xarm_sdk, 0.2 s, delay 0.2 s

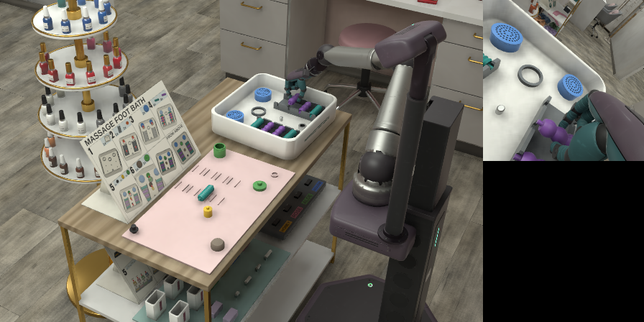R 526 -355 81, 0 0 -100, 100 -5 0, 11, tips 16 28 124, 15 64 125, 6 45 62, -10 42 56, -22 41 51. Base. Camera -449 1700 1474, 41 -69 -60, -86 -51 0
arm.set_servo_cartesian([526.1, -354.9, 80.8, -179.9, 0.0, 87.1])
arm.set_gripper_position(98)
arm.move_thumb(15.8, 28.5, 124.1)
arm.move_index(15.4, 64.1, 125.2)
arm.move_middle(6.5, 45.1, 62.4)
arm.move_ring(-10.4, 42.4, 56.1)
arm.move_little(-21.6, 41.4, 50.9)
base.move(0.0, 0.0, 0.0)

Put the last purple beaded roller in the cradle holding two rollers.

arm.set_servo_cartesian([527.5, -354.7, 71.9, -180.0, 1.0, 87.5])
arm.set_gripper_position(0)
arm.move_thumb(16.9, 39.4, 121.1)
arm.move_index(16.9, 53.6, 122.3)
arm.move_middle(6.5, 45.2, 62.4)
arm.move_ring(-10.6, 42.7, 55.8)
arm.move_little(-21.2, 41.4, 50.8)
base.move(0.1, 0.0, 0.0)
